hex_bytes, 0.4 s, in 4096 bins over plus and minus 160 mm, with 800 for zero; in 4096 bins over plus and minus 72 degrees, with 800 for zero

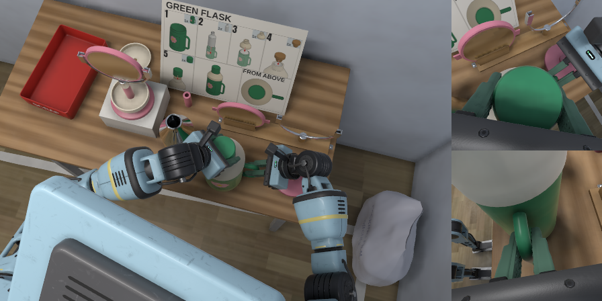R 70 1171 302, -72 69 13, 18 0 98, 14. L 1 1046 323, 52 77 38, 58 1 -81, 64. Base. Camera 2024, 0 96 29, 100 0 0

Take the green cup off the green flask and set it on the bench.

800800800800800800FED87F7FE76B80080080081A800800800
